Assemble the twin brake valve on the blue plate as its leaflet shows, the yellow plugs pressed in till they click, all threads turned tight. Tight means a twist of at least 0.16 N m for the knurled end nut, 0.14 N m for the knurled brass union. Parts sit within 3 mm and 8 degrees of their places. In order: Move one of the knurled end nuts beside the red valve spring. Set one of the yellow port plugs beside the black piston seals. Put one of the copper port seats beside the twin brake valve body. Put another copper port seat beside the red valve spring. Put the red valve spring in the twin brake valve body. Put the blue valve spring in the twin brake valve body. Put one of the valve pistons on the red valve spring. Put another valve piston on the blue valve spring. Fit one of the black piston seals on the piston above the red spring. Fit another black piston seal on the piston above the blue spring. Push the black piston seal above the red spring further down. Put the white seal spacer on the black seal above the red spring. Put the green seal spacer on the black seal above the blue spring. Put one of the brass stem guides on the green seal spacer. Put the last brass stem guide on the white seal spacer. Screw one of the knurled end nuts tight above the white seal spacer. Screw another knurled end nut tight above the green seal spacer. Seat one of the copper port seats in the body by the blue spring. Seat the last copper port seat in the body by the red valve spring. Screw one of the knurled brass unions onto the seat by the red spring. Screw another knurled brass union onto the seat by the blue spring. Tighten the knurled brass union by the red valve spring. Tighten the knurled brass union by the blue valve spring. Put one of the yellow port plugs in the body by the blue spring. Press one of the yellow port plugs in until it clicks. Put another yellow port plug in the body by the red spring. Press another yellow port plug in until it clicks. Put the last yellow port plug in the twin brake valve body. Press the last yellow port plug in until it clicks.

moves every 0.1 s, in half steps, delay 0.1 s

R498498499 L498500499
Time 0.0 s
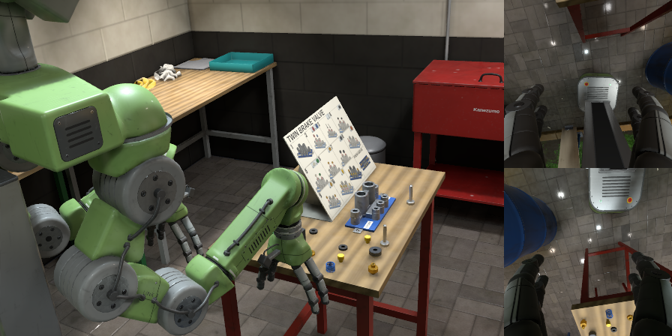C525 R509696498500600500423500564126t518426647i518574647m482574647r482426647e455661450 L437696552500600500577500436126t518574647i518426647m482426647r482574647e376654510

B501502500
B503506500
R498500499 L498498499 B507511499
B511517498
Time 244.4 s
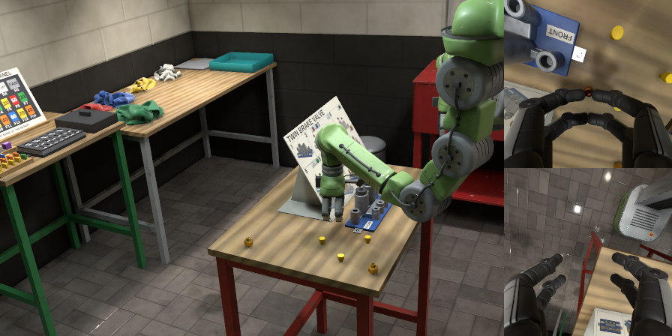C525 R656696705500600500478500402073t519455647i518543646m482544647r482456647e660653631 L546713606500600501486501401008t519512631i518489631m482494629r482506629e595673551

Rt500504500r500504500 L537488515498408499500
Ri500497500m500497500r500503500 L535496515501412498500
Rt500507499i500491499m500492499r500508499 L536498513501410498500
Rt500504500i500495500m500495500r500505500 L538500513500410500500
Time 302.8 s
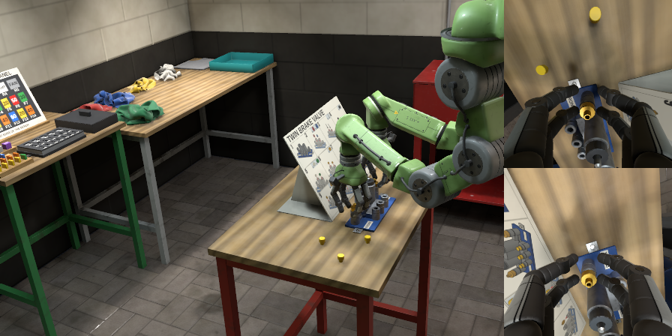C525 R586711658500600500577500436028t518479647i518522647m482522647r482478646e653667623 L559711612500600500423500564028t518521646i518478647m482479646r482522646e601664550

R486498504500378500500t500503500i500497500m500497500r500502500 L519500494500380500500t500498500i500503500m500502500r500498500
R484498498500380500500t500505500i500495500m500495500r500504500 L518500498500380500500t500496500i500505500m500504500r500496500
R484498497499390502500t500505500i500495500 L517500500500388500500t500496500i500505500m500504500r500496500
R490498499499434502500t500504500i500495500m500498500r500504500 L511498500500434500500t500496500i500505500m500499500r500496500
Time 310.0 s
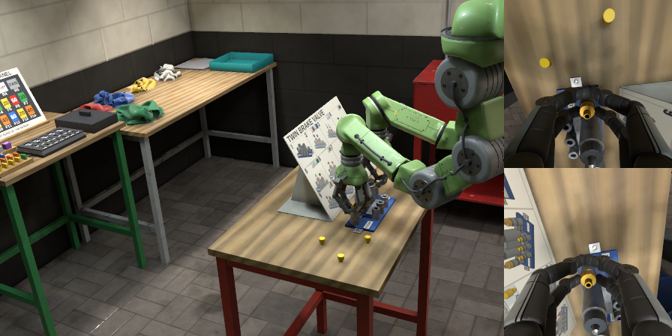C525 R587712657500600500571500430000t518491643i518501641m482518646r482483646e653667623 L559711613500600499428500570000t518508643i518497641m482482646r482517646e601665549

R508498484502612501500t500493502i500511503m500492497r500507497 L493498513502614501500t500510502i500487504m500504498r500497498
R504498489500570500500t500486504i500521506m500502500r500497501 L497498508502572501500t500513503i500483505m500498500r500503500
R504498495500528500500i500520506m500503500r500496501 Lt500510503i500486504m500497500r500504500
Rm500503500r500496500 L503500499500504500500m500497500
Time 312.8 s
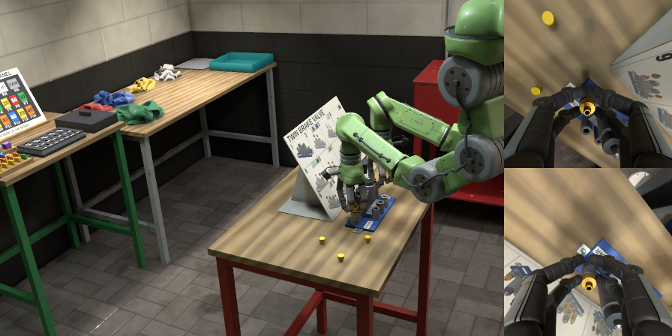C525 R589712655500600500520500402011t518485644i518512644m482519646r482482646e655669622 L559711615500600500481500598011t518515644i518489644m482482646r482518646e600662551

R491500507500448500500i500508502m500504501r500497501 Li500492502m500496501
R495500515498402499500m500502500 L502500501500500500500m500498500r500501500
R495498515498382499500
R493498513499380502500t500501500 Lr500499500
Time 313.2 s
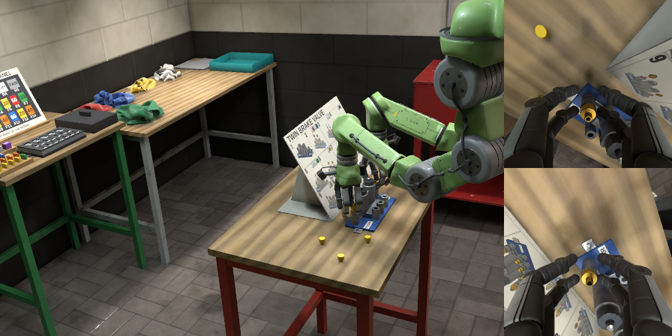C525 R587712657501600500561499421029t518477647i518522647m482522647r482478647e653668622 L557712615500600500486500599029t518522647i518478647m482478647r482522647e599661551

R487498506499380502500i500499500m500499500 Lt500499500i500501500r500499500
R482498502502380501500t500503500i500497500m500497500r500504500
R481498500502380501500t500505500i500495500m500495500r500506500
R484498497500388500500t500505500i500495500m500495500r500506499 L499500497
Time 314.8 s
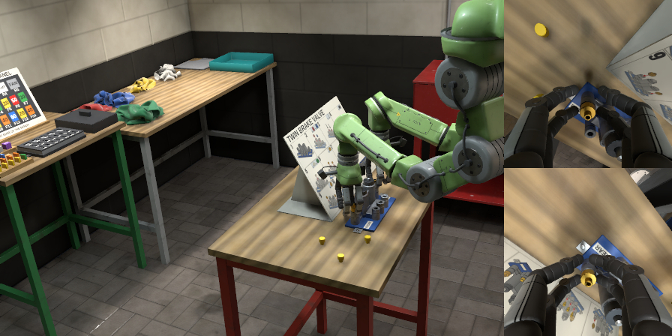C525 R588712655500600500519500402012t518484645i518512644m482519646r482482647e655669622 L558712615500600500486500599029t518523647i518478647m482477647r482522647e600661551

Rt500493501m500505500r500494500
Rr500497500
Rt501500500i500501500m500501500
Rt500501500i500499500r500501500
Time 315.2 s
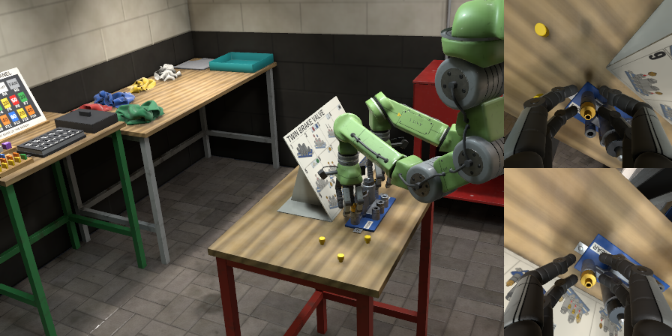C525 R588712655500600500513500401034t518475646i518525647m482524646r482475647e655669621 L558712615500600500486500599031t518523647i518476647m482476647r482524647e600661551

Ri500499500
hold
R503494499 L501496498500496500500
R503472499 L503480499500478500500
R500450500500506500500 L503466497500456500500
R496438501500528500500 L503468497500430500500
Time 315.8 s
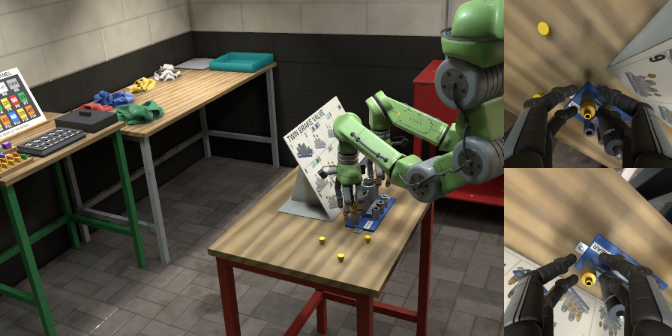C525 R588709655500600500514500401032t518476646i518524647m482524646r482476647e655668622 L558710615500600500479500598031t518523647i518476647m482476647r482524647e599661551

R492438504500552500500 L501476496500410500500
R488460504501574498500 L501484496500402500500
R485488507501590498500 L504492495500400500500
R485510507500596500500 L503494497500400500500
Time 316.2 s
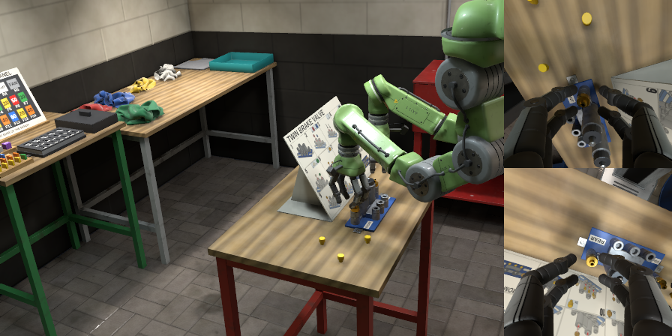C525 R587698656500600500478500402032t518476646i518524647m482524646r482476647e651663623 L558705614500600500427500568031t518524647i518476647m482476647r482524647e599661552

R485522507499596502500 L503496497500400500500
R487536508500590500500 L504498495500402500500
R489546507500580500500 L504498495500402500500
R493542502500552500500 L503500497501400498500e499500502
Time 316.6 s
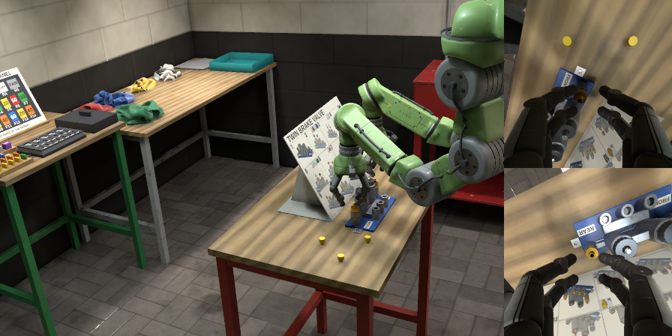C525 R583703658501600500420500439032t518476646i518524647m482524646r482476647e647668625 L558704614499600500400499501031t518524647i518476647m482476647r482524647e599664552

R498532499501522503500 L504502495501400498500
R501522498 L504500495500402500500e501500498
R503514499500500500500 L504500495500402500500
R503508499 L504502495500402500500e500502500
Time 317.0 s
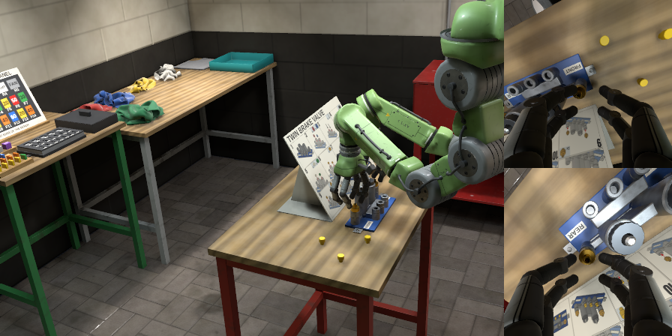C525 R582710658500600500408500460032t518476646i518524647m482524646r482476647e647674626 L559704613500600500426500433031t518524647i518476647m482476647r482524647e599665552

Re513462494 L501502496500400500500
Re513464494 L503504497501400498500e500502500
L503504497500400500500
L504504495500402500500e501504498
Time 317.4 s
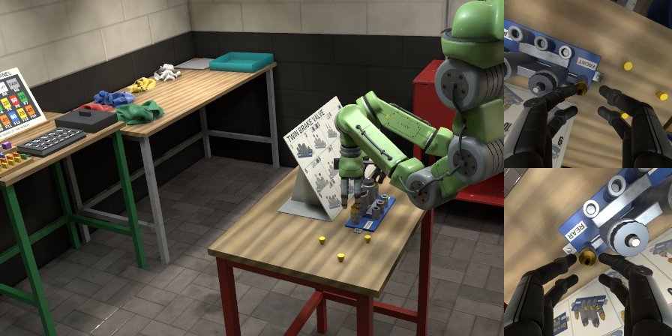C525 R582712658500600500408500460032t518476646i518524647m482524646r482476647e647674626 L559705613500600500490500400031t518524647i518476647m482476647r482524647e600666551

Re513464494 L504506495500402500500
Re513464494 L502508494500402500500e501508496
L501512496500406500500e501510496
Re513464494 L503516497500426500500
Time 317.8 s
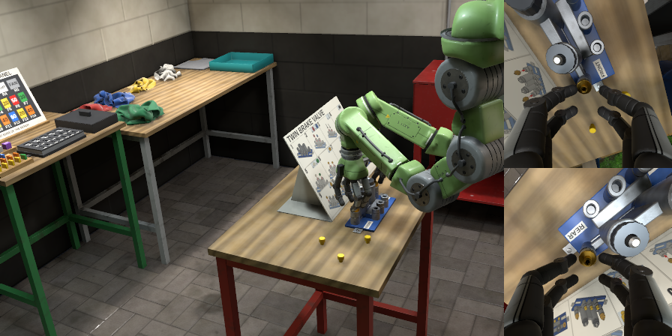C525 R582712658500600500408500460032t518476646i518524647m482524646r482476647e647674626 L560706612500600500560500420031t518524647i518476647m482476647r482524647e600667551

Re513464494 L503518497502450501500
Re513462494 L503518497502474501500
Rt500502500i500497500m500498500r500503500e513464494 L501514498t500497500i500503500m500503500r500497500
Rt500504500i500495500m500496500r500505500e513464494 L501508498500498500500t500495500i500506500m500505500r500495500
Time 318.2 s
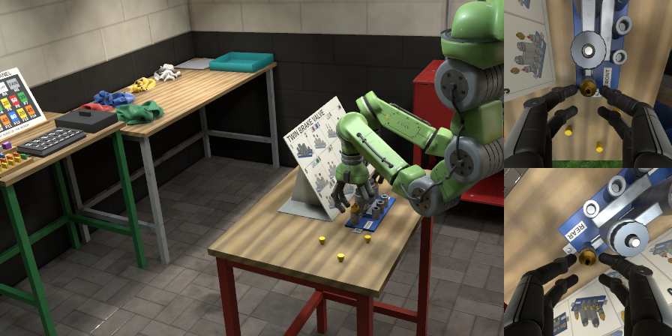C525 R582712658500600500408500460032t518476646i518524647m482524646r482476647e647674626 L560710612500600500586500450031t518524647i518476647m482476647r482524647e600670550

Rt500504500i500495500m500496500r500505500e513464494 L501502498t500495500m500505500r500495500
Rt500504500i500495500m500496500r500505500e513462494 Li500506500m500505500r500495500
Rt500504500i500498500m500496500r500505500e513464494 Lt500500499i500501500m500505500r500495500
Rt500499500i500500499m500496500r500505500e513464494 Lm500505500r500495500
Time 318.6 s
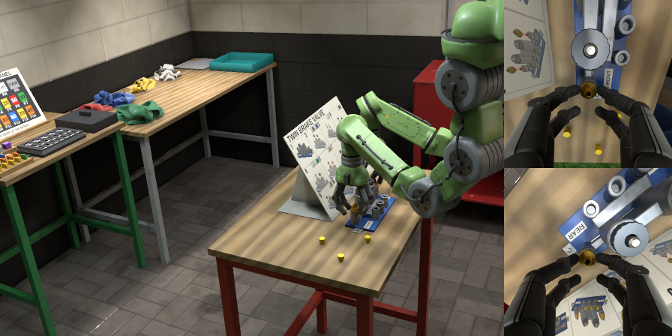C525 R582712658500600500408500460023t518480646i518519647m482520646r482482647e647674626 L560712612500600500587500451024t518520647i518481647m482481647r482519647e600671550

Rm500496500r500505500e513464494 Lm500505500r500494500
Rm500496500r500505500e513464494 Li500501499m500505500r500494500
Rm500496500r500505500e513464494 Lt500501500m500505500r500494500
Ri500501500m500496500r500505500e513464494 Lm500505500r500494500
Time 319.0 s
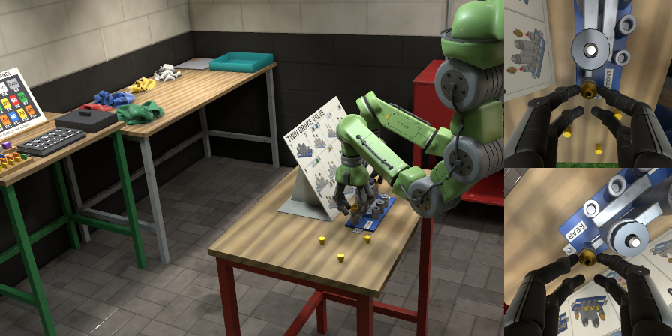C525 R582712658500600500408500460025t518479646i518520646m482516646r482488647e647674626 L560712612500600500587500450025t518521646i518481647m482487647r482512647e600671550

Rm500496500r500505500e513464494 Lm500505500r500494500
Rm500496500r500505500e513464494 Lm500505500
Rm500495500r500504500e513464494 Lt500494498i500511496m500509495r500490495
Rm500495500e513464494 Lt500480492i500530486m500527483r500473482
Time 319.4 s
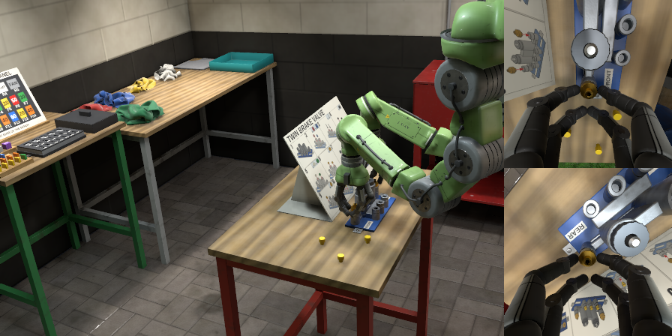C525 R582712658500600500408500460026t518479646i518521646m482511646r482493647e647674626 L560712612500600500587500450026t518522646i518481647m482492647r482506647e600671550

Rm500495500e513464494 Lt500469484i500544472m500540468r500459466
Rt500501500i500499500m500498499r500503499e513462494 Lt500467481i500546467m500542464r500457462
Rt500514495i500480492m500480489r500521488e513462494 Lt500467481m500543464r500458463
Rt500502500i500499500m500497499r500502499e513462494 Li500546468m500542465
Rt500505498i500492498m500490496r500511495e513462494 Lr500458464
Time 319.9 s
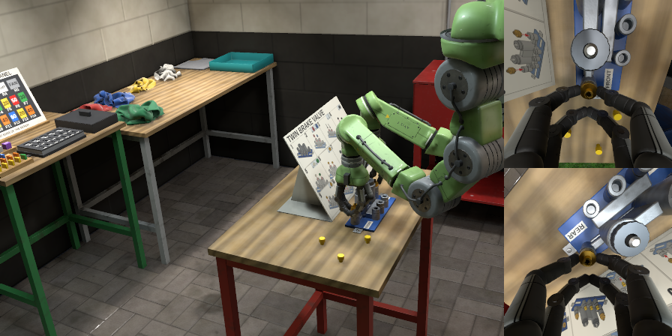C525 R582712658500600500408500460019t518482646i518518646m482506646r482497646e647674626 L560712612500600500587500450019t518518645i518483646m482495645r482504645e601671550

Rt500519492i500473488m500472483r500529482e513462494
Rt500531483i500457473m500458467r500543465e513462494
Rt500533480i500455469m500455462r500545460e513462494
Rt500533480i500455469e513462494 L501498498500500500500
R503498497500506500500 L501498498500504500500
R503498499500512500500t501532481 L501498498500510500500
R504498499500520500500 L498498499500520500500
R505498498500528500500 L498498499500528500500
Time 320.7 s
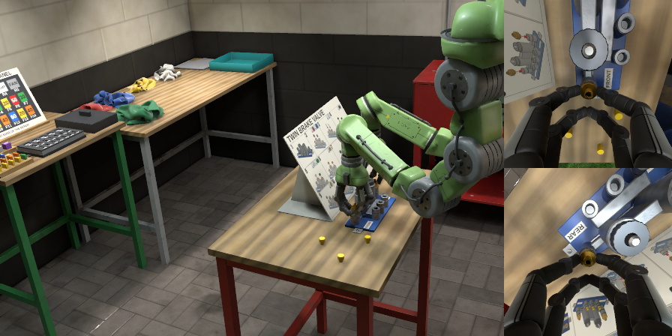C525 R582712658500600500407500464018t518483645i518517645m482506646r482497646e647675626 L560712612500600500585500447019t518518645i518483646m482495645r482504645e600671550

R507498498500534500500 L497498501500534500500
R507498498500540500500 L497498501500538500500
R508498494500542500500 L497496501502540501500
R509498493500542500500 L497498501502542501500
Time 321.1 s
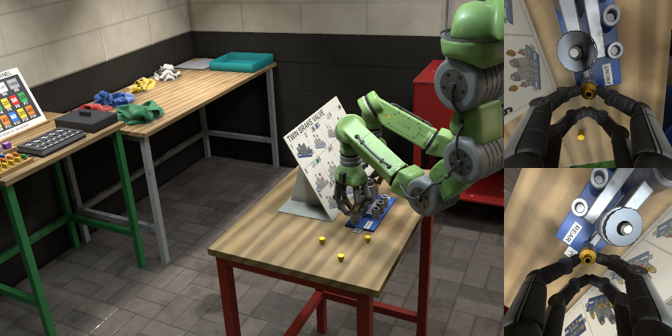C525 R583712659500600500401500487017t518484645i518517645m482506646r482497646e647675625 L559712613500600499570500429018t519518645i518484646m482495645r482504645e600670551

R508498490500542500500 L497498501500542500500
R508498490500540500500 L494498500500542500500
R505498485498540499500 L492498497500542500500
R504496482498538499500t501522488i500465480m500464474r500536473 L492498497500538500500t499475488i500535479m500534476r500465475
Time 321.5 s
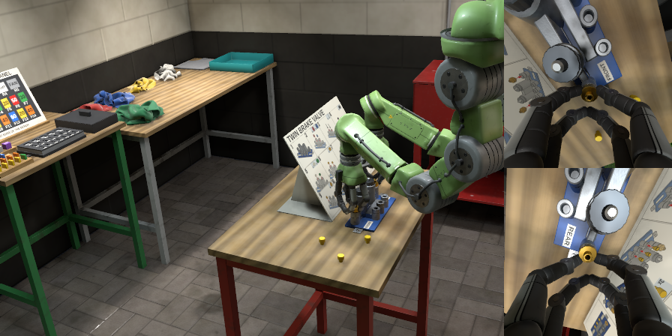C525 R585712661500600501401500517013t518486644i518515645m482506646r482497646e648676625 L559712615500600500546500411017t520518645i518486645m482495645r482504645e600669551

R500496483498524499500t500508497i500487495m500486493r500514493 L491498495501524503500t499491497i500513495m500513494r500487494
Rt500499500i500501500m500500501r500499500e511470493 Lt500502500i500499500m500500501r500500501
Rt500498500i500502500m500501500e511468493 Lt500502500i500498501m500499500r500501500
Rt501498500i500502500m500501500r500499500e513468494 L490498492500500500500t500502500i500498500m500499499r500501499
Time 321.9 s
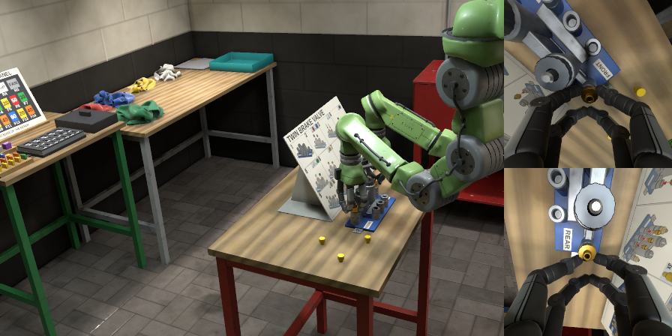C525 R586712660500600501406500535016t517485645i518516645m482507646r482496647e649676625 L559712615500600500528500404018t520518645i518485646m482493646r482505646e600668552

Rt501500499i500501500m500502499r500499499e513468494 Lt500502500i500499500m500499499r500501499
Rt501497499i500504500m500506499r500494499e513470494 Lt499506501i500497499m500494500r500506500
Rt501493500i500508501m500514500r500487500e513470494 Lt499507501i500496499m500486501r500513500
R503500499t501492501i500507501r500484501 Lt499504501i500496500m500486501r500515501
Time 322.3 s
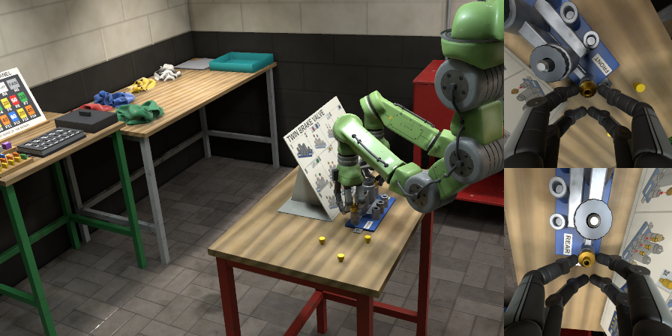C525 R585711658501600500406501534025t517479645i518520646m482510646r482493646e648676625 L557712614500600500528500404027t520522645i518479647m482491645r482508646e599668552

Ri500503500e513470494 Lt499500501
Rt501499501i500499500m500504500r500493500e513468494 Lt499498500i500499500r500507500
Rt500503500m500502500e513468494 Lt500498500m500498500r500503500
Rt500505500e513468494
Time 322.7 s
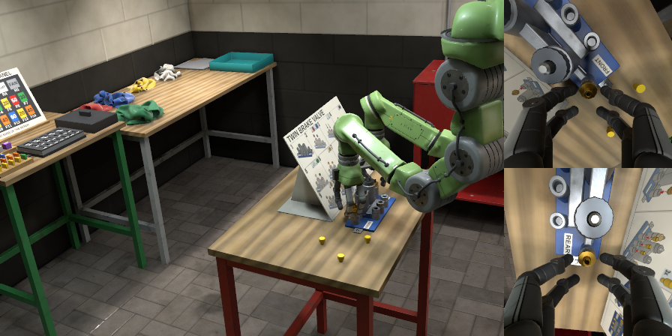C525 R585712658501600500406501534038t518471646i518525646m482523646r482478647e649676625 L558712614500600500528500404034t518525647i518476646m482477646r482522647e599668552

Re513468494
Re513468494
hold
hold
L505498493500460500500
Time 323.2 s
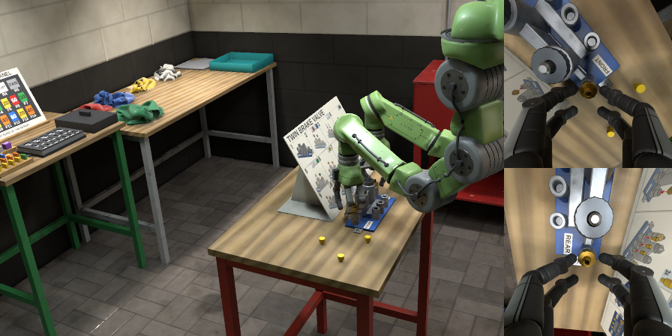C525 R585712658501600500406501534032t518476646i518524646m482523647r482476647e649676625 L558712614500600500528500404032t519524646i518476646m482476646r482523647e599668552

Rt500502500i500498500m500497500r500503500 L507498487500426500500t500498500i500502500m500502500r500497500
Rt500504500i500496500m500495500r500505500 L506500489500444500500t500496500i500504500m500505500r500495500
Rt500504500i500496500r500505500 L504500495500480500500t500496500r500495500
Rt500504500i500496500m500495500r500505500 Lt500496500i500504500m500505500r500495500
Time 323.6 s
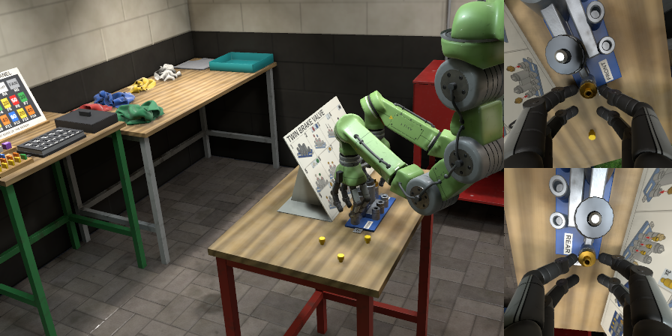C525 R585712658501600500406501534028t518478646i518522646m482521647r482479647e649676625 L559711613500600500559500420029t519522646i518478646m482478646r482521647e600670551

Rt500499500i500496500m500495500r500505500 Lt500496500i500504500m500505500r500495500
Ri500496500m500495500r500505500 Lt499500500i500499500m500505500r500495500
Ri500501500m500495500r500505500 Lt500501500m500505500r500495500
Rm500495500r500505500 Li500499500m500505500r500495500
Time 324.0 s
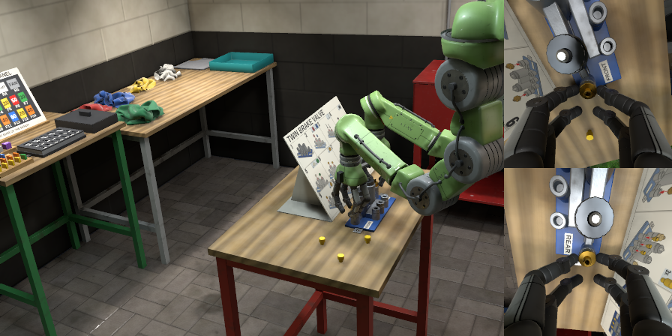C525 R585712658501600500406501534025t518479647i518519647m482515647r482485647e649676625 L559712613500600500560500420024t519519647i518480647m482484647r482515647e600670551

Rm500495500r500505500 Lm500505500r500495500
Rm500495500r500505500 Lm500505500r500495500
Rm500495500r500505500 Lm500505500r500495500
Rm500495500r500505500 Lm500505500r500495500
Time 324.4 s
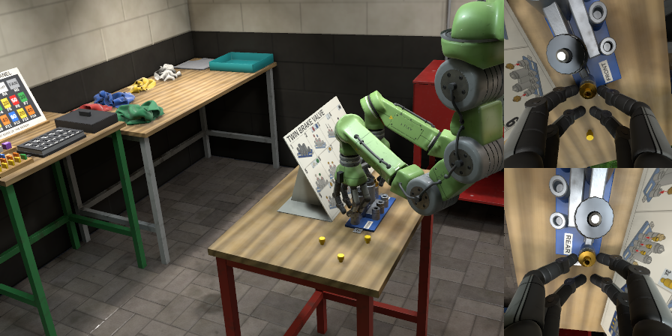C525 R585712658501600500406501534026t518478646i518520646m482510647r482490647e649676625 L559712613500600500560500420026t519520647i518479646m482490647r482509647e600670551

Rt500507498i500490497m500491496r500509496 Lt500498499i500501499m500501499r500498499
Rt500521492i500471487m500473483r500527483 Lt500485494i500521492m500519489r500481489
Rt500502499i500497499m500495498r500505498 Lt500472487i500538480m500535475r500465475
Rt500514494i500479491m500478488r500523488 Lt500465480i500546470m500543464r500457463
